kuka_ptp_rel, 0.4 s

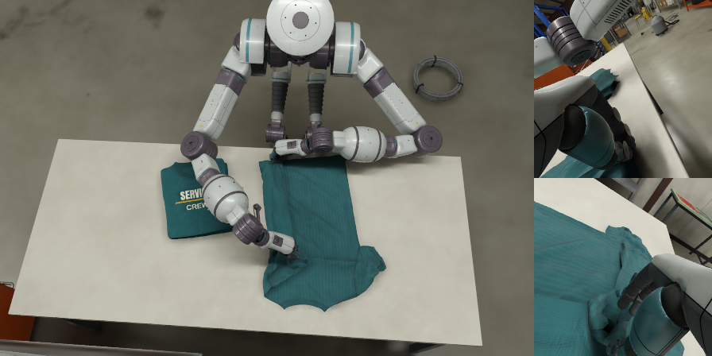R joints 112 24 -61 68 92 -78 -39, 901 -21 882, 1 -1 -100, 20 98 0, 48, tips 21 24 153, 30 92 155, 6 92 155. L joints 95 46 -67 137 77 -53 -2, 480 -59 835, 2 -26 -97, -7 96 -26, 0, tips 19 -49 154, 31 -63 155, 6 -63 154. Torso joints 276. Base. Camera 1399 15 2638, -41 -6 -91, -8 100 -3

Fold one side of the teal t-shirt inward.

R: PTP_REL {A1 -2.84, A2 0.82, A3 -0.16, A4 1.58, A5 0.58, A6 0.74, A7 -3.22}
R: GRIP(47.4)
L: PTP_REL {A1 -0.06, A2 0.01, A3 -0.03, A4 0.02, A5 -0.07, A6 0.03, A7 0.00}
